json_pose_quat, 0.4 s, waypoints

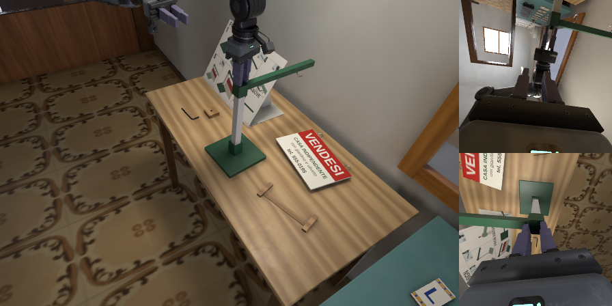R 330 -506 330, -2 0 -100, -92 -40 2, 22. L 225 -306 440, 28 -95 -10, 96 28 -2, 28. Base. Camera -38 -1130 790, 32 60 -74, 89 -45 3
{"right": {"position": [0.330, -0.506, 0.330], "rotation": [0.005, 0.836, -0.549, -0.009], "gripper": 0.022}, "left": {"position": [0.225, -0.306, 0.440], "rotation": [0.533, 0.440, 0.598, -0.405], "gripper": 0.028}, "base": [0.000, 0.000, 0.000]}

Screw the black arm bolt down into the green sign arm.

{"right": {"rotation": [0.000, 0.988, -0.152, -0.010]}}
